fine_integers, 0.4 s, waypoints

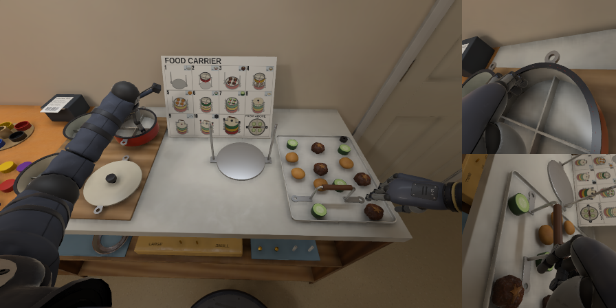R 455 -336 929, 33 -8 -94, 24 97 0, 37, tips 15 11 125, 15 82 126, 6 44 74, -10 40 67, -21 39 60. L 625 497 909, 0 -1 -100, -56 -83 1, 96, tips 15 11 121, 21 -131 106, 5 -129 110, -12 -129 105, -31 -125 83. Base. Head 12 48. Camera 128 17 1401, 65 14 -74, 21 -98 0
45525,-33606,92862,3416,27751,-569,3706,1518,1064,12471,1504,8190,12560,581,4351,7421,-991,4011,6656,-2096,3888,5983,62491,49746,90912,29990,-9140,-9,9600,1517,1146,12058,2097,-13085,10626,465,-12926,11001,-1185,-12947,10548,-3070,-12509,8330,0,0,0,2098,8364

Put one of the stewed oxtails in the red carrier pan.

45458,-33658,92887,3417,27743,-559,3699,1489,1098,12471,1506,8164,12558,615,4393,7427,-1075,4020,6602,-2142,3893,6013,62450,49485,100104,29864,-9825,-28,9600,2652,5691,7920,2182,-13934,9881,-19,-15378,8817,-1585,-14847,8748,-3088,-12576,8260,1,1,-2,2096,8364
